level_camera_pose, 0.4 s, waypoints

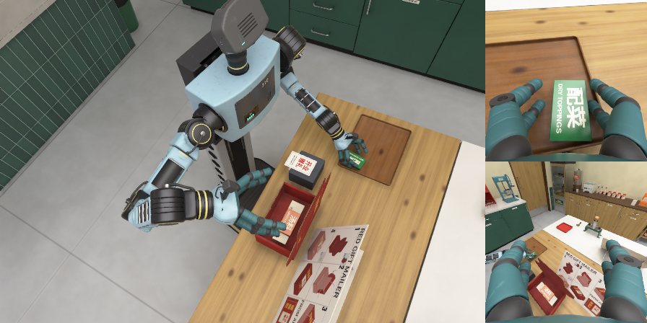R -15 683 275, 91 38 16, 18 -2 -98, 112, tips 19 -66 131, 19 66 131, -19 66 131, -19 -66 131. L 351 1276 697, 60 64 -48, -62 0 -78, 67, tips 19 41 131, 19 -42 131, -19 -41 131, -19 42 131. Base. Camera 2088, -10 87 48, 99 11 0
R496671319591538516518498402112t500500500i500500500m500500500r500500500 L588819424560564452438500422067t500500500i500500500m500500500r500500500 B500500500

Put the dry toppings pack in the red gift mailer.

L587819423560564452438500422032t500481498i500526497m500526497r500474497
